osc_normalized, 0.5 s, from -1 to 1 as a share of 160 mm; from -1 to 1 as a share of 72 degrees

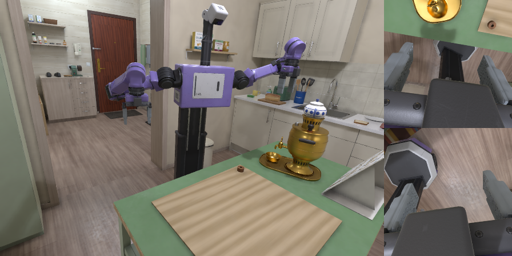R 320 -430 283, 0 0 -100, 0 -100 0, 94. L 402 315 439, 0 0 -100, 31 -95 0, 94. Base. Camera 1226 -507 578, -88 34 -34, 34 94 6

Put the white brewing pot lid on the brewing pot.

done
